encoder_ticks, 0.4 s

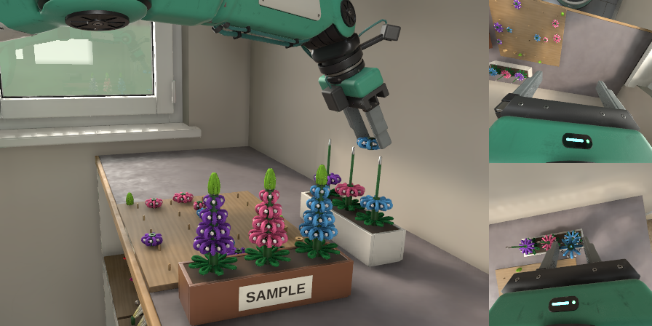R joints 105 45 -109 72 -94 59 31, 809 -390 218, 50 -3 -87, -3 -100 2, 48. L joints 118 18 -91 72 -67 105 -123, 625 61 432, 0 0 -100, 0 100 0, 110. Torso joints 601. Base. Camera 315 -996 358, 38 89 -25, 92 -39 2
3239,2561,806,2871,982,2720,2405,48,3389,2249,1009,2871,1290,3237,653,110,601,0,0,2048

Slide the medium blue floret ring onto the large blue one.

3219,2529,814,2809,991,2712,2376,38,3389,2249,1010,2872,1290,3237,654,110,601,0,0,2048
